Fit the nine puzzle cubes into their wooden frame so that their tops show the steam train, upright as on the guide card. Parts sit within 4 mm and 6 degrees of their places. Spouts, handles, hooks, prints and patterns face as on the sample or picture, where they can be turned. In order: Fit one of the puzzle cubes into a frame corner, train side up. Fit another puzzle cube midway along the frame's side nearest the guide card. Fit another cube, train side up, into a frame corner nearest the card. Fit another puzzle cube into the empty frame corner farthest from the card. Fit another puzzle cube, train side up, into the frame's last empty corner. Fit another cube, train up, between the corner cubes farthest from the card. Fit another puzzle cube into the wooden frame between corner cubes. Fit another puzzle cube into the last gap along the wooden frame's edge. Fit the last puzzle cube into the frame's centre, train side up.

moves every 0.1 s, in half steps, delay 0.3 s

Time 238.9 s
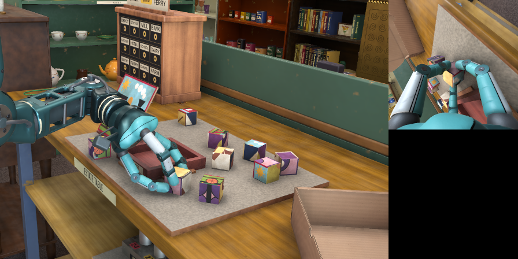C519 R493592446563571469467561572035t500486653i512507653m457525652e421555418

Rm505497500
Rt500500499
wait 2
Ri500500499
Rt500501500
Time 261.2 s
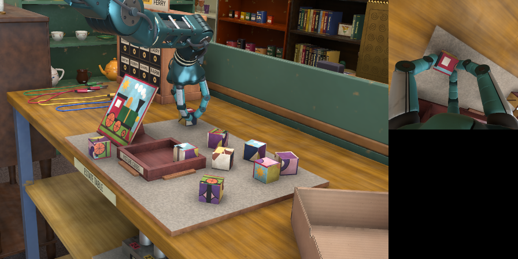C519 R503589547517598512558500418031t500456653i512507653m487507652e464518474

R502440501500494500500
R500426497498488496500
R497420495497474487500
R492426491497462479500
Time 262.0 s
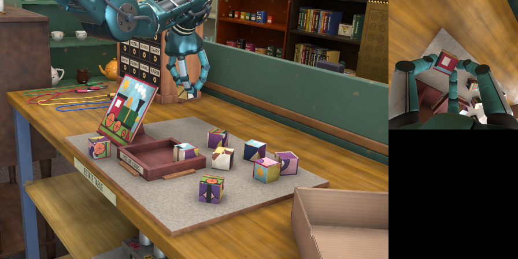C519 R502568546524596515574492434031t500456653i513507653m488507653e462521473

R499464492499452457500
R501468490499454457500
R499470489497454456500
R497474485496454455500
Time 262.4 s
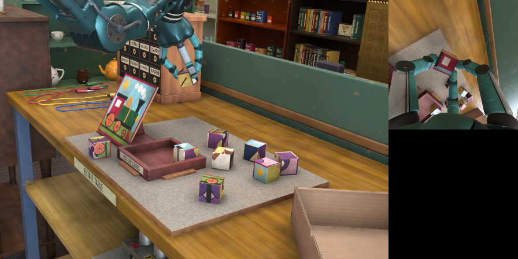C519 R502559544544586527587467463031t500456653i513507653m488507653e458526471

R496476483496454455500
R495478481494454454500
R494482479492454454500
R492484475490454455500
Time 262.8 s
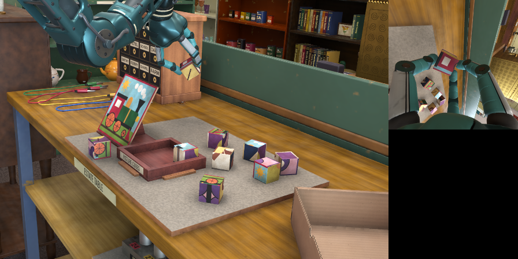C519 R502552542557570543579439493031t500456653i513507653m488507653e452532467

R489484473487454456500
R489486470485454456500
R487488471481456458500
R487490469478456458500
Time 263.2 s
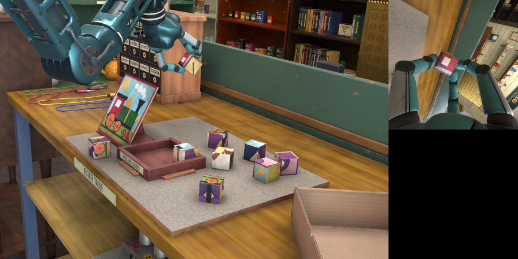C519 R501548537560553560553417521031t500456653i513507653m488507653e447539461

R484492469476456460500
R483492467474456460500
R483492465472458461500
R483496465470458464500
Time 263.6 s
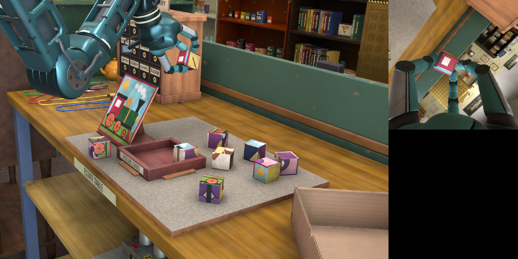C519 R498545531553545572515412544031t500456653i513507653m488507653e443544454

R483498465466458466500
R483498465463458466500
R482500462463458469500
R482500462462460471500
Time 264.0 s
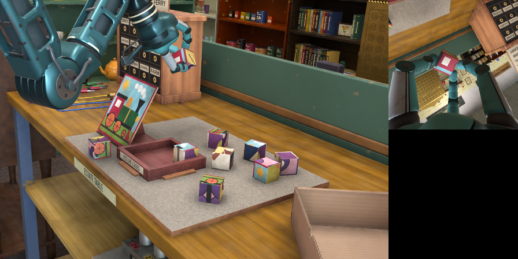C519 R494544524542548577475424560031t500456653i513507653m488507653e440547449

R482500462459460474500
R482502462458460475500
R484504463457460477500
R484508463457460480500
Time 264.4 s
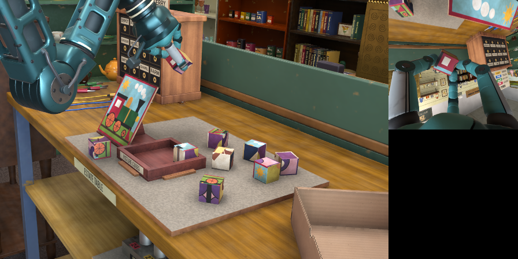C519 R490544516531561573442451565031t500456653i513507653m488507653e438548446

R482508462454458483500
R482510462455458486500
R483510465455458486500
R484514466455458488500
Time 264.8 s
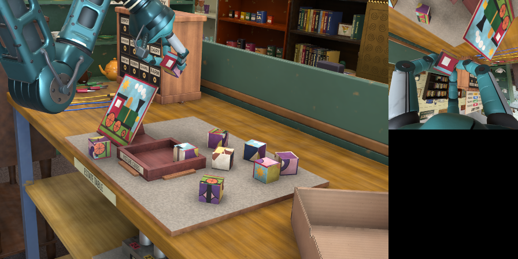C519 R486546507522577559419481555031t500456653i513507653m488507653e437549446

R484516469455456491500
R485520472454456493500
R486524473455456494500
R488528474456454497500
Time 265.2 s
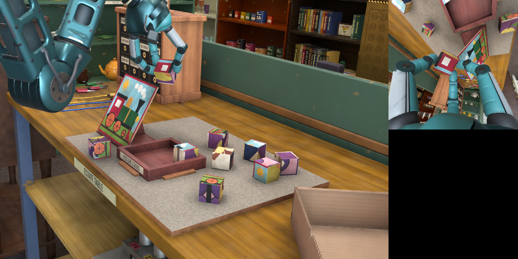C519 R482549499515592537405504530031t500456653i513507653m488507653e437548447

R488534477457454498500
R488540480460452498500
R488546483462452499500
R490552487466452500500
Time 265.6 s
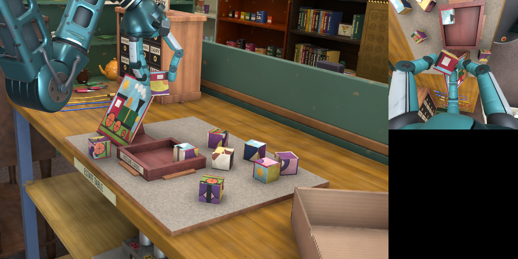C519 R479554493511599509401511494031t500456653i513507653m488507653e436548447

R493564489473456501500
R495572493482462503500
R498568496489474504500
R500558500497488503500
